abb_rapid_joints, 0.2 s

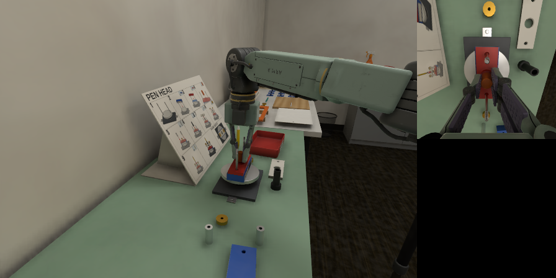R joints -45 106 84 98 74 94 50, 730 -54 898, 0 0 -100, -97 25 0, 18. Torso joints 590. Camera 761 541 1186, 9 -92 -38, -100 -9 -2
MoveAbsJ [-44.8,105.8,83.5,98.3,73.7,93.9,49.6], vmax, fine, tool0;
g_MoveTo 17.8;
Set_torso [589.6];

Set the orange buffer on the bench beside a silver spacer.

MoveAbsJ [-44.8,106.6,82.6,97.5,72.7,94.9,49.9], vmax, fine, tool0;
g_MoveTo 0.5;
